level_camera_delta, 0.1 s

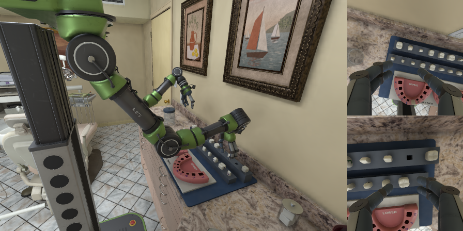R 290 508 728, 10 99 -3, 40 -6 -92, 49, tips 0 -34 145, 12 32 146, -12 33 146. L 116 367 1109, 24 97 10, 50 -4 -87, 52, tips 0 35 145, 12 -34 147, -12 -34 147. Base. Camera 634, 0 37 93, 100 -1 0

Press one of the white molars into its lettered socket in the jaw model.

R557503467500504499501t500500500i500500500m500500500 L500500500500500500501t500501500i500500499m500500499 B500500500
